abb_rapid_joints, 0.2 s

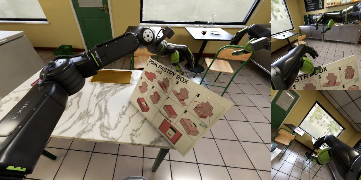R joints 96 82 -72 114 50 -51 48, 545 -403 373, 64 -5 -77, 77 -6 64, 29, tips 15 25 125, 24 68 125, 6 69 126, -10 40 66, -22 39 60. L joints 93 2 -79 62 117 -47 6, 507 -214 295, -33 -51 -79, -59 77 -25, 36, tips 15 -21 125, 23 -72 125, 6 -72 125, -10 -40 66, -21 -39 59. Torso joints 376. Base. Camera 105 -3 549, 72 1 -69, 1 -100 0
T_ROB_R: MoveAbsJ [95.9,82.3,-71.8,113.6,50.2,-50.9,47.5], vmax, fine, tool0;
T_ROB_R: g_MoveTo 28.5;
T_ROB_R: Set_thumb [15.0,24.8,124.5];
T_ROB_R: Set_index [23.5,68.2,125.0];
T_ROB_R: Set_middle [6.4,68.6,125.6];
T_ROB_R: Set_ring [-9.8,40.3,66.2];
T_ROB_R: Set_little [-21.5,39.0,60.0];
T_ROB_L: MoveAbsJ [93.4,2.4,-78.5,62.1,117.4,-46.9,5.6], vmax, fine, tool0;
T_ROB_L: g_MoveTo 35.9;
T_ROB_L: Set_thumb [14.7,-21.3,124.6];
T_ROB_L: Set_index [23.4,-72.0,125.2];
T_ROB_L: Set_middle [6.4,-72.5,125.3];
T_ROB_L: Set_ring [-10.0,-39.9,66.1];
T_ROB_L: Set_little [-21.4,-39.1,59.1];
Set_torso [375.9];
Set_base [0.0,0.0,0.0];

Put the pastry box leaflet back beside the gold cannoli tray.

T_ROB_R: g_MoveTo 28.7;
T_ROB_R: Set_thumb [15.1,24.3,123.8];
T_ROB_R: Set_index [23.5,68.3,125.0];
T_ROB_R: Set_middle [6.4,68.4,125.6];
T_ROB_R: Set_ring [-10.6,40.3,65.7];
T_ROB_R: Set_little [-20.9,39.1,59.8];
T_ROB_L: MoveAbsJ [91.2,5.5,-79.6,67.6,115.5,-44.3,7.1], vmax, fine, tool0;
T_ROB_L: g_MoveTo 35.8;
T_ROB_L: Set_thumb [14.9,-21.4,124.7];
T_ROB_L: Set_index [23.4,-72.2,125.2];
T_ROB_L: Set_middle [6.5,-72.6,125.3];
T_ROB_L: Set_ring [-10.0,-40.1,65.9];
T_ROB_L: Set_little [-21.3,-39.1,59.6];
Set_base [0.0,0.2,0.0];
